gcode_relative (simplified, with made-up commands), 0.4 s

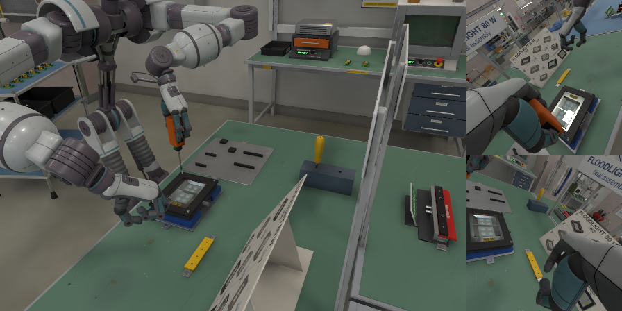R 674 -554 967, 1 1 -100, 69 72 1, 5, tips 24 40 134, 26 76 135, 9 54 92. L 504 -200 1026, -1 0 -100, -92 39 1, 35, tips 30 -28 153, 33 -85 155, 8 -81 154. Base. Camera 1210 -995 1550, -44 73 -51, 87 50 -3

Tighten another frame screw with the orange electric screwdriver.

T1 G91 G1 X0.0 Y0.0 Z0.0 A0.0 B0.0 C0.0 S4.9
T2 G91 G1 X1.0 Y0.5 Z-12.0 A0.0 B0.0 C0.0 S19.6
